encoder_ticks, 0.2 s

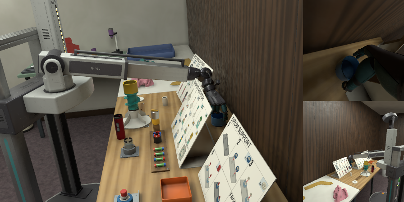R joints -29 77 300 -37 -70 79, 796 302 814, -6 -4 -100, 76 -65 -2, 91, tips 15 -6 122, 24 100 120, 6 102 123, -8 31 78, -18 32 70. Torso joints 696. Base. Camera 1061 -1264 1555, -35 86 -37, 94 34 -10
1718,2922,300,1630,1248,2945,91,15,-6,122,24,100,120,6,102,123,-8,31,78,-18,32,70,696,0,0,2048

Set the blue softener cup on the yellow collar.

1718,2916,302,1628,1254,2950,92,15,-6,122,24,100,121,6,101,123,-8,31,78,-17,32,70,696,0,0,2048
